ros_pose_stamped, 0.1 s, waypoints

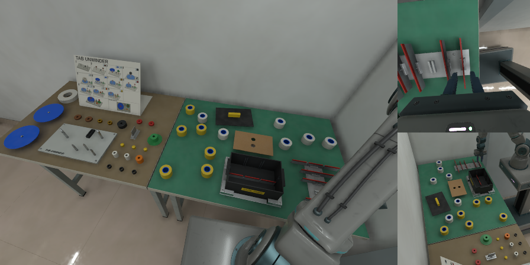R 296 -277 858, 0 0 -100, -100 6 0, 30. Base. Camera 0 163 1571, 64 11 -76, 17 -99 0
pose: {position: {x: 0.2963, y: -0.2766, z: 0.8584}, orientation: {x: 0.684, y: -0.729, z: 0.001, w: 0.001}}
gripper: {position: 0.0297}
base: {forward: 0.0000, left: 0.0000, turn_left: 0.000}

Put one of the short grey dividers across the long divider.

pose: {position: {x: 0.2963, y: -0.2773, z: 0.8384}, orientation: {x: 0.688, y: -0.726, z: 0.000, w: -0.002}}
base: {forward: -0.0006, left: 0.0000, turn_left: 0.000}
